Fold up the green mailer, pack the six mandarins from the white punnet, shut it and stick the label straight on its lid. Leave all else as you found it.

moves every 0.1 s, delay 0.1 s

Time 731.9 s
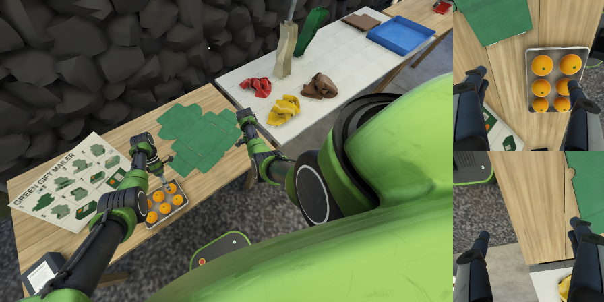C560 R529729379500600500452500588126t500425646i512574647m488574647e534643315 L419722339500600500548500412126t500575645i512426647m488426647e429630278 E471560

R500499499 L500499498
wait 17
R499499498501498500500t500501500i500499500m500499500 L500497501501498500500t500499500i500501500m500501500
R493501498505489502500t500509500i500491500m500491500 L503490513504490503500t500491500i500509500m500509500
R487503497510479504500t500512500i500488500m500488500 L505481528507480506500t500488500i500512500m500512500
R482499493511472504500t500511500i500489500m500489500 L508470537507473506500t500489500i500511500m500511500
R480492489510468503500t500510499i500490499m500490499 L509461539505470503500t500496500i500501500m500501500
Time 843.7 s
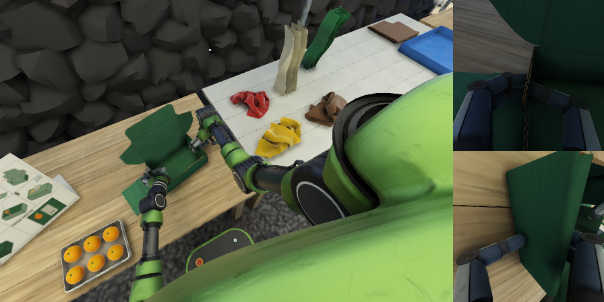C560 R460711371451578461445438445014t500486625i512518629m488517630e519644309 L409706338440554559571503570000t500505627i512492631m488491630e446655211 E471560

Ri500491497
Rt500509495i500490496m500486494
Rt500509495m500485493
Rt500510495i500490496
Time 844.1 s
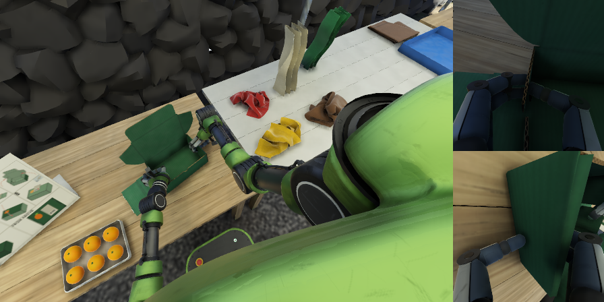C560 R460711371451578461445438445012t500487625i512517629m488515630e519644309 L409706338440554559571503570000t500505627i512492631m488491630e446655211 E471560

Rt500510494i500490496m500485493
Rt500511494i500489496m500485493
Rm500484493 Lt500485489i500513492m500517488
Rt500512493
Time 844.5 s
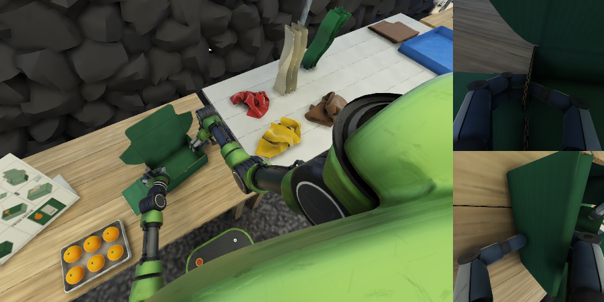C560 R460711371451578461445438445010t500488625i512516629m488514630e519644309 L409706338440554559571503570000t500505627i512492631m488491630e446655211 E471560

Ri500489495m500484492
Rt500513493i500488495m500484492
hold
Rt500513492m500483491
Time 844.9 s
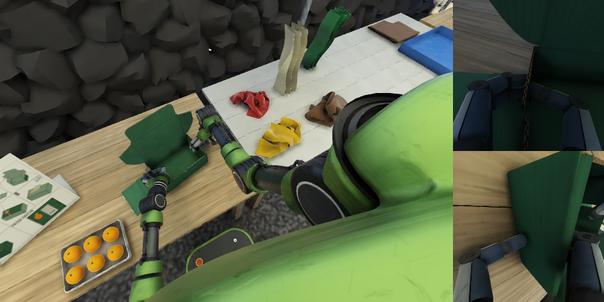C560 R460711371451578461445438444008t500489625i512515629m488513630e519644309 L409706338440554559571503570000t500505627i512492631m488491630e446655210 E471560

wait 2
R500503500
R500505500
R500507500
R500509500
R500510499t500511494i500487493m500482490
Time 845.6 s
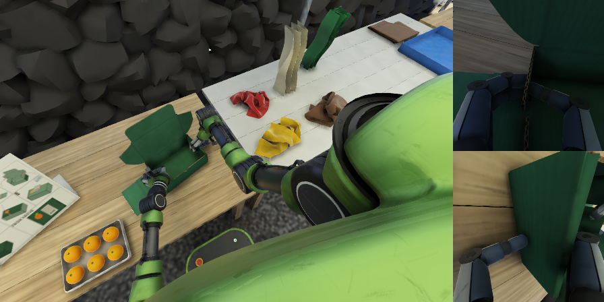C560 R460712372451578461445438444006t500491622i512515629m488514631e519644309 L409706338440554559571503570000t500505627i512492631m488491630e445655211 E471560

R500511499
R500513499
R500515499
R500517499
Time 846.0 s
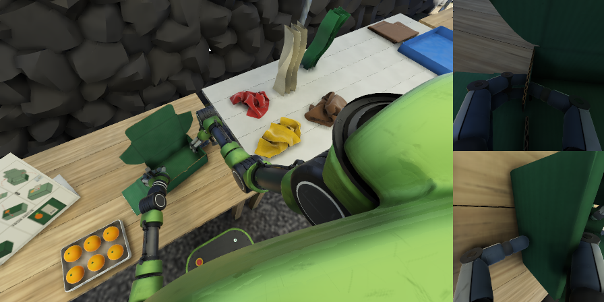C560 R460712372451578461445438444006t500492621i512516629m488514631e519643310 L409706339440554559571503570000t500505627i512492631m488491630e445655212 E471560

R500519499
Rt500507498
R500518498
hold
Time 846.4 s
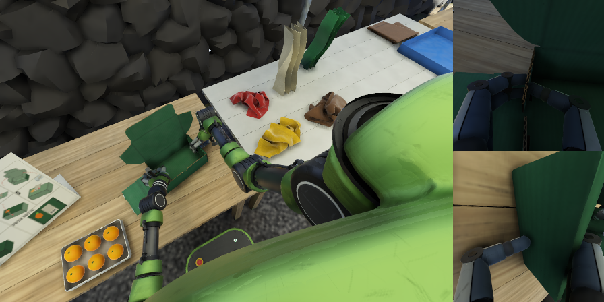C560 R460713373452579462444439443005t500493620i512517629m488515631e518643311 L409706339440553559571502570000t500505627i512492631m488491630e445655213 E471560

hold
Rt500504501i500488495m500483492
Rt500501503i500490497m500485494 Lm500518487
Rt500500504i500491497m500486495
Rt500498505i500492498m500487496
Rm500488496
Rt500497505i500493498
Rm500489496
hold
Ri500494498
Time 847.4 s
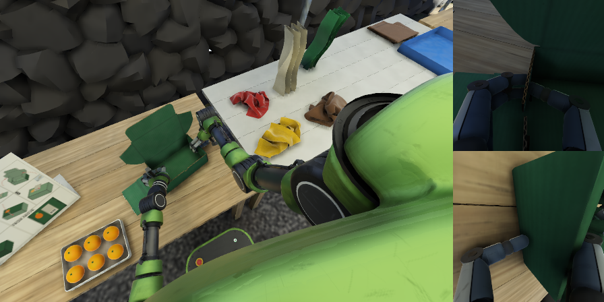C560 R460713373451579463445439443009t500491624i512518630m488516631e519643311 L409706339440553559571502570000t500505627i512492631m488491630e445655212 E471560

Rt500499502
hold
Rt500501501i500492498m500488495
R500511497t500506496i500487495m500483492
R500505497t500511493i500484493m500480490
R500499498
R501495498498500500500m500481490
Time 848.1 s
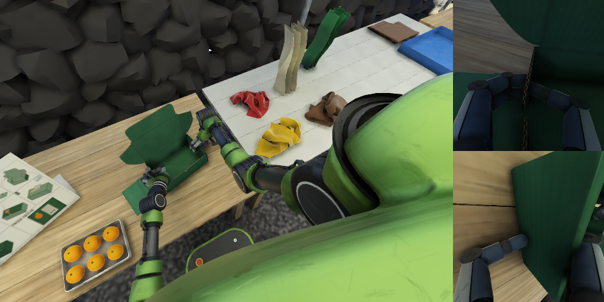C560 R460712372452579462445439444008t500489625i512515629m488514631e519644309 L409706338440554559571503570000t500505627i512492631m488491630e445655211 E471560

R500495498501500497500t500512492
R500497498504501494500t500513491
R499499498507501492500
R499501498508501491500
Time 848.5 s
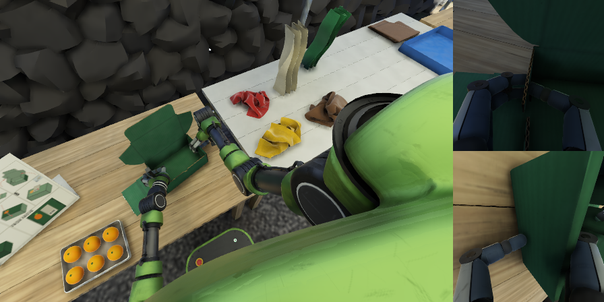C560 R460711371456583465441444442007t500489625i512513630m488512632e519644307 L409706338440554559571503570000t500505627i512492631m488491630e446655210 E471560

R499502498509500491500
R499503498508501491500
R499502498506501494500t500515490i500489494m500484491
hold
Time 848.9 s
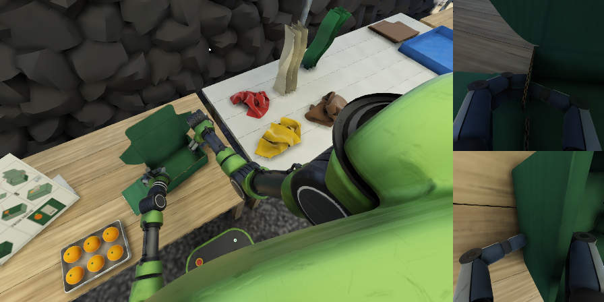C560 R460712371466591476434459437005t500489625i512511628m488510630e517645303 L409706338440554559571503570000t500505627i512492631m488491630e446655210 E471560

hold
R499501499499500501500i500491496
R500500499496499504500
R500499500493499507500
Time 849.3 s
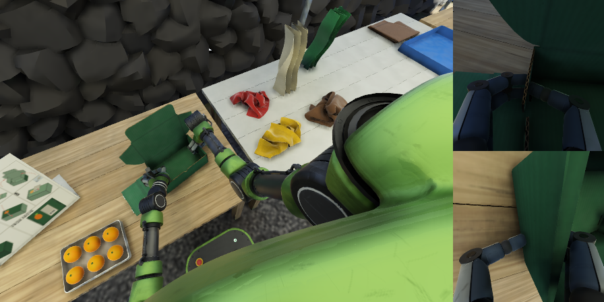C560 R460712371466591476435459437005t500489625i512511628m488510630e517645303 L409706338440554559571503570000t500505627i512492631m488491630e446655210 E471560

R500498500491499510500
R500497500490499511500
R500497500490499511500
R501497500490500510500
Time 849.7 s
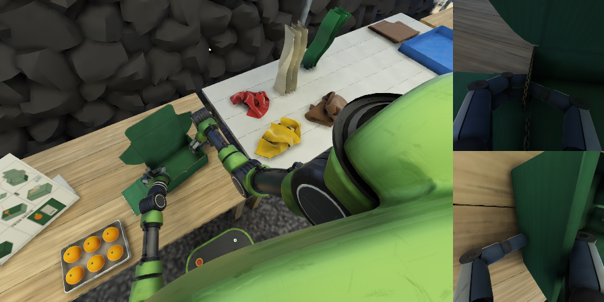C560 R460712371457584467440446441006t500489625i512513630m488511632e518645305 L409706338440554559571503570000t500505627i512492631m488491630e445655210 E471560

R500497500493500507500i500488492
hold
hold
hold
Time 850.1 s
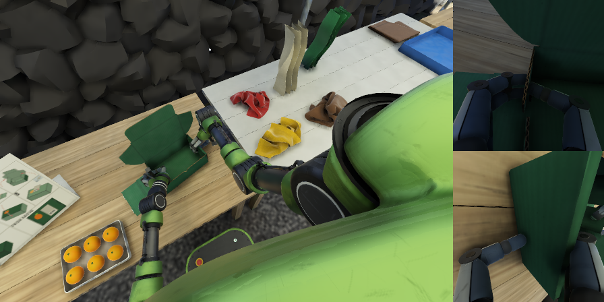C560 R460711371452579462444439444007t500488625i512513631m488511633e519644308 L409706338440554559571503570000t500505627i512492631m488491630e446655210 E471560

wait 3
R501498499
hold
R501498499
hold
hold
R500500499
R500503499
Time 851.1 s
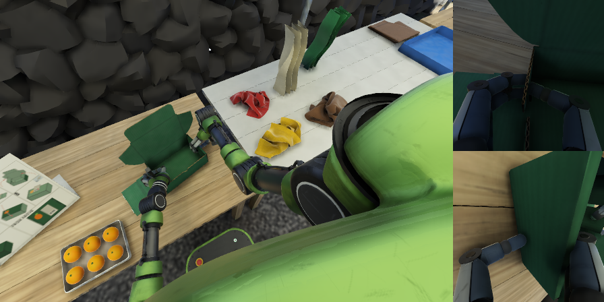C560 R460711371453579462444439444007t500488625i512513631m488511633e519644308 L409706338440554559571502570000t500505627i512492631m488492630e446655210 E471560

R500504499
R500505499
R500506499
R500509499t500515491i500487491m500482488
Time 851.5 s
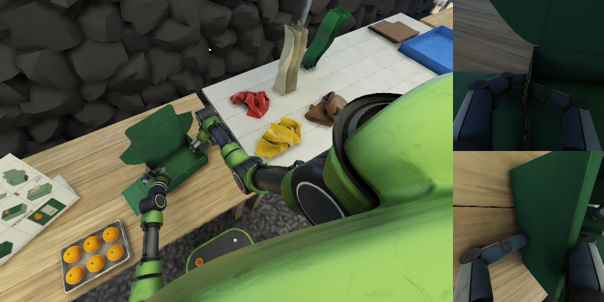C560 R460712371452579462444439444007t500489625i512513631m488512633e519644309 L409706338440554559571503570000t500505627i512492631m488491630e445655210 E471560

R500511499
R500513499
R500515498
R500517498
